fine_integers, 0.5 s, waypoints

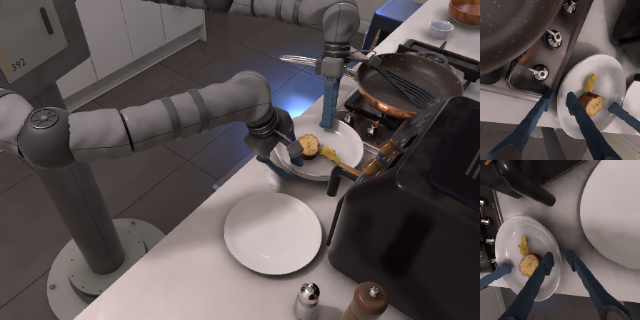R 701 98 938, 30 30 -91, -26 -89 -38, 27. L 728 298 938, 15 -37 -92, 3 -93 38, 27. Camera 875 -500 1598, -31 62 -72, 89 45 0
70108,9832,93796,-27300,4521,-3603,2744,72784,29767,93773,27519,831,1984,2704

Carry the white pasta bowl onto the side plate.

70101,9837,93827,-27300,4521,-3599,44,72763,29789,93845,27526,825,2005,4
